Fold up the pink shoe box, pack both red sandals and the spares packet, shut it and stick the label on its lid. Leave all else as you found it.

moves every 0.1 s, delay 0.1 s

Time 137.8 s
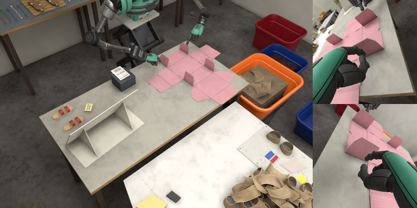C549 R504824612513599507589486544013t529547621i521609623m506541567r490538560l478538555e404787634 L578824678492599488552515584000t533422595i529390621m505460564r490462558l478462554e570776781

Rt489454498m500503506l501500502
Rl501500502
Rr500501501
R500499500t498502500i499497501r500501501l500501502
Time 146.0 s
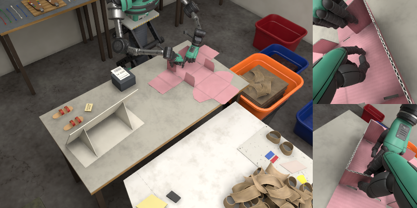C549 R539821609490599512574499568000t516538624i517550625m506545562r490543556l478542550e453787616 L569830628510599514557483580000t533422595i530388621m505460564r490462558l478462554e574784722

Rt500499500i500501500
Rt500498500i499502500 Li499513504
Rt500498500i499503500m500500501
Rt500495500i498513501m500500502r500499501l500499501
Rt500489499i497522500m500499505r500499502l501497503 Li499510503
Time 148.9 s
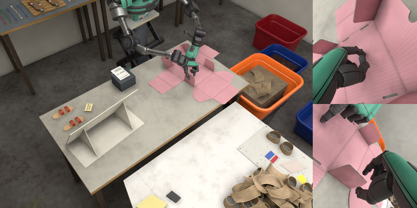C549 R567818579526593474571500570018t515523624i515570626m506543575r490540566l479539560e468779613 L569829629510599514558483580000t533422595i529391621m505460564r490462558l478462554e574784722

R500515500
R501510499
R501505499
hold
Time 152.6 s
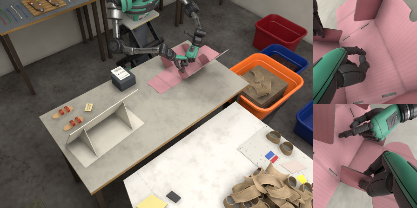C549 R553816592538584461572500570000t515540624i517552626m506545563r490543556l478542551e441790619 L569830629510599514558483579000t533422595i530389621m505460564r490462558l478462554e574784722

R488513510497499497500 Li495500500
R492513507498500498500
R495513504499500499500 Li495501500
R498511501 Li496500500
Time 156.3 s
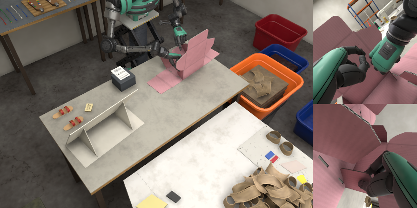C549 R549819599546570446577500564000t515540624i517552626m506545563r490543556l478542551e430796629 L548799627513587453477549584000t533422595i528390621m505460564r490462558l478462554e555800748

L477530537502508501500e500487546
L477530535502507500500e496487542
L475530534503505501500e491489537
L474530532505503501500
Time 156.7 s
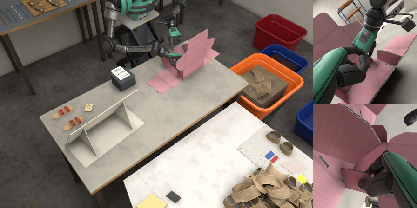C549 R549819599546570446577500564000t515540624i517552626m506545563r490543556l478542551e430796629 L538811643508588454486547587000t533422595i528390621m505460564r490462558l478462554e554796767

L475530529507501501500
L481531520507500501500
L492529509505500501500
L506520492501498501500
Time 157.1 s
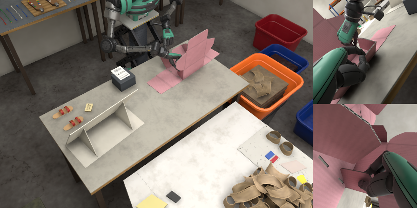C549 R549819599546570446577500564000t515540624i517552626m506545563r490543556l478542551e430796629 L527825656506592461488539591000t533422595i528390621m505460564r490462558l478462554e547793778

Rt504528486i507468482 L517508479498494500500
L519493473498488500500
L517484474499485499500i500501501
L516484476500488499500
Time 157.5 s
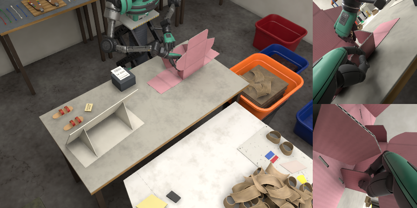C549 R549819599546570446577500564000t515540624i517551626m506545563r490543556l478542551e430796629 L532828649509592461480540589000t533422595i528391621m505460564r490462558l478462554e543797773

R501506499 L516489479500493500500
L511495486i500497499
L505498494e504501494
Li501494498
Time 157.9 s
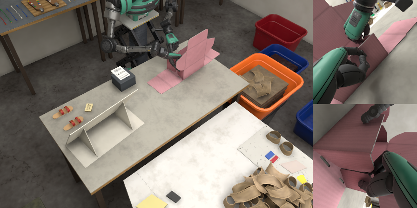C549 R549819599546570446576500564000t515540624i517551626m506545563r490543556l478542551e431796628 L537823641513591462470540586000t533422595i528395623m505460564r490462558l478462554e539802764

hold
R500506500500499500500 L501500499i501493498
R501507500495500496500 L503500499i500492497
R501508500489500492500 L505500498
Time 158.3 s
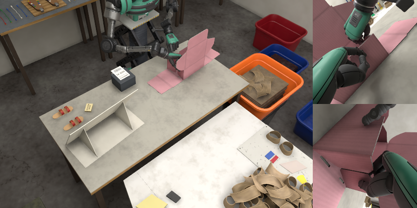C549 R549819599547569445576499565000t515540624i517551626m506545563r490543556l478542551e430796629 L538823641513591462470540586000t533422595i529393623m505460564r490462558l478462554e540802764

R501509501487500490500 L506500498i500493497
R501509501486499489500 L505500498
R501509501486500489500 Li500494497
R501509501487500490500 L502501498
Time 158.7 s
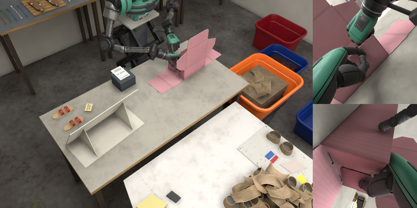C549 R550820599555552435576499564000t515540624i517551626m506545563r490543556l478542551e425797633 L539823641513591462470541586000t533422595i529391622m505460564r490462558l478462554e541802763

Li499494498
R499510501496499498500t503530485i507470483 Li499494498
hold
hold
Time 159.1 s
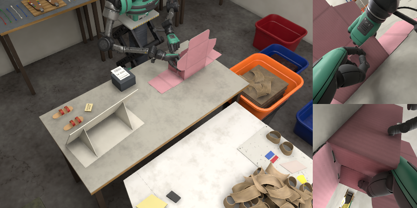C549 R551819598558542431577500564000t516539624i517551625m506545562r490543556l478542551e424798636 L539823641513591461470541586000t533422595i529390622m505460564r490462558l478462554e541802763

L511497516504510500500
L521493534507521500500
L526491543508527501500i499498499
L527491544509526502500i500504501
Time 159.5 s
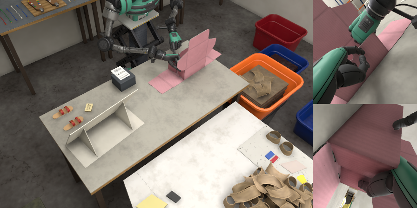C549 R550819598558543431577500564000t516540624i517551625m506545562r490543556l478542551e424798636 L543821647509593464483537591000t533422595i528385619m505460564r490462558l478462554e554795769

L530492541509523501500i500505502
L533493539509519501500i501504502
L539494536508514501500
L544495534507509500500
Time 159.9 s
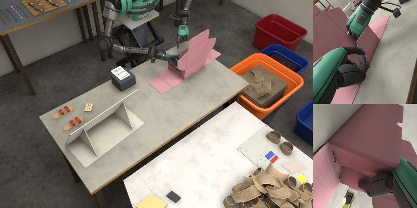C549 R551819599558543431576500565000t516540624i517551625m506545562r490543556l478542551e424798635 L557818666497597475515525596000t533422595i529389621m505460564r490462558l478462554e580757782

L546496533507507499500i500501500
L547497532507507499500
L547498530507507499500
L546500527506507499500
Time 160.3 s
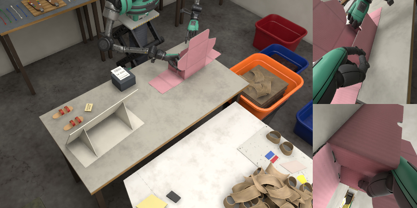C549 R551819599559542431576500565000t516540624i517551625m506545562r490543556l478542551e424798635 L576816680497599484526516595000t533422595i529390621m505460564r490462558l478462554e581740787

L546503524505508500500
L548507522504510500500
L549511520502510499500
L550513518502510499500
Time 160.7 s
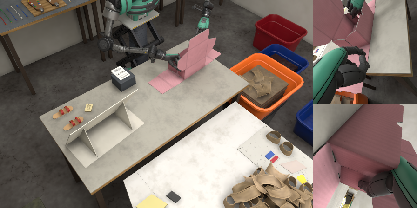C549 R551819599558542431576500565000t516540624i517551625m506545562r490543556l478542551e424798635 L593817689497600491535510593000t533422595i529390621m505460564r490462558l478462554e581739787

L550514513503510499500
L549513506504510498500
L546514492506508496500
L544513478507507495500e514533453
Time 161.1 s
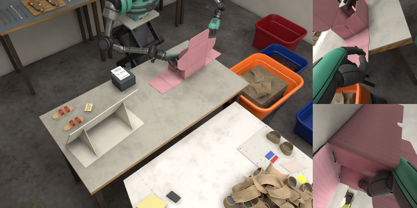C549 R551819599558542431576500565000t516540624i517551625m506545562r490543556l478542551e424798635 L616823695497600495550506587000t533422595i529390621m505460564r490462558l478462554e584755777

L538513471508505495500
L531513473508504495500
L518516482505502496500
L507517492502501497500
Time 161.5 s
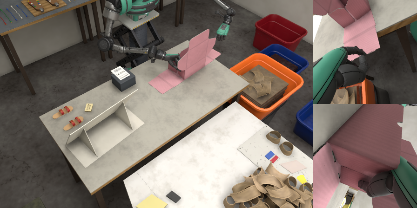C549 R551819599558543431576500565000t516540624i517551625m506545562r490543556l478542551e424798635 L629828686501600504555496583000t533422595i529390621m505460564r490462558l478462554e589763761

R499509500 L501512498
L500505499
L501501499
hold
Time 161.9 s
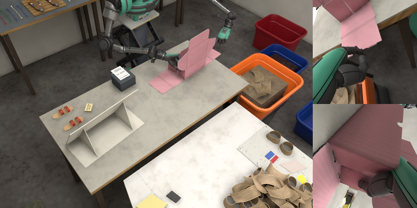C549 R551819599558542431576500565000t516540624i517551625m506545563r490543556l478542551e424798635 L631833684504600505556494583000t533422595i529390621m505460564r490462558l478462554e589765756

L499501499
L494503500500499500500
L488505500500498500500
L487504497
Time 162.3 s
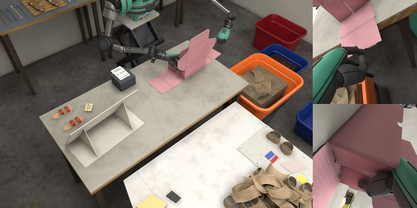C549 R551819599558542431576500565000t516540624i517551625m506545562r490543556l478542551e424798635 L630833684504600505555493583000t533422595i529390621m505460564r490462558l478462554e588765757

L490502494
L494499493
L496496495
L497490497495500503500
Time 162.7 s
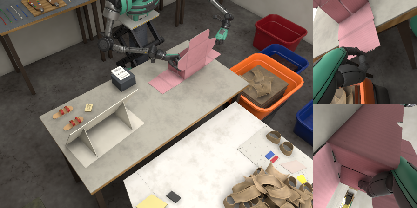C549 R551819599559542431576500565000t516540624i517551625m506545562r490543556l478542551e424798635 L627834684504600505554493584000t533422595i527398624m505460564r490462558l478462554e588765760

L498485497490500507500
L497487497487500510500i503490497
L496491496485500511500i503489497
L494493494483501511500i503488496
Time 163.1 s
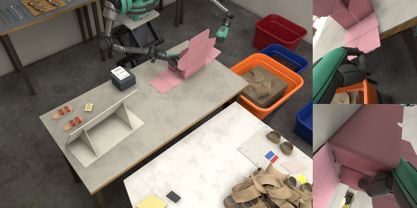C549 R551819599559542431576500565000t516540624i517551625m506545563r490543556l478542551e424798635 L626829683497600494554507584000t533422595i527399624m505460564r490462558l478462554e587765762

L492493491483501511500i503488496
L491493490483500511500i503489495
L490492489484500510500i502490495
L488493486485501509500i502492496
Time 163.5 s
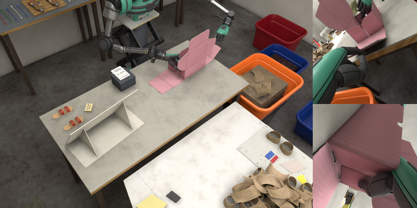C549 R551819599559542431576500565000t516540624i517551625m506545562r490543556l478542551e424798635 L623826680481594471551535579000t533422595i529389621m505460564r490462558l478462554e585769761

L486492484488503508500
L486487482491503506500i501496498e499503493
L485483481494504504500e501499496
L485480481497504503500i500498499
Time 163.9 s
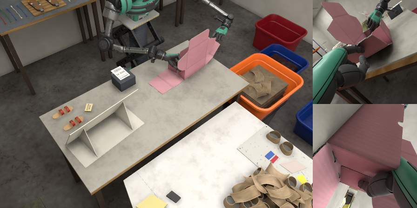C549 R551819599558543431576500565000t516540624i517551625m506545562r490543556l478542551e424798636 L616821673469584455548555569000t533422595i531382618m505460564r490462558l478462554e584772758

L483481480498504502500i499502501
L483482479500504500500i498504502
L482484479501505499500i498505502
L483486480503505498500
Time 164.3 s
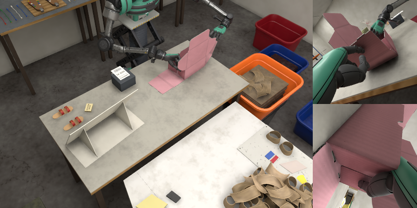C549 R551819599559542431576500565000t516540624i517551625m506545562r490543556l478542551e424798635 L610814666465582455550557565000t533422595i530384619m505460564r490462558l478462554e584772757

L484488481503504497500i499504501
L486492483503503498500i499503501
L488494485502503498500i500503501
L493497490i500503501
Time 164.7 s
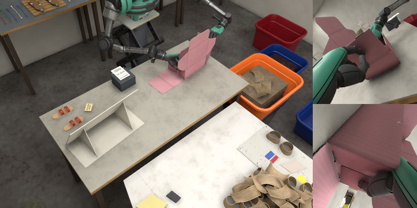C549 R551819599559542431576500565000t516540624i517551625m506545562r490543556l478542551e424798636 L603808658465585461557552564000t533422595i528390621m505460564r490462558l478462554e585772753

L497499496i500503501
Li500502501
Li500501501
hold
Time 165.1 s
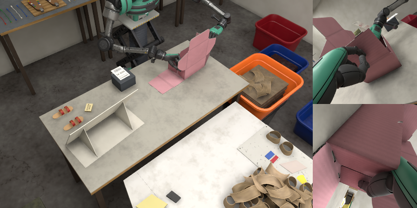C549 R551819599559542431576500565000t516540624i517551625m506545562r490543556l478542551e424798636 L601808656466586461558552563000t533422595i528394622m505460564r490462558l478462554e585772753

L498500496501501500500i500498500
L494498491502502498500i501496499
L490496487503503497500i501495499
L488496486504503497500
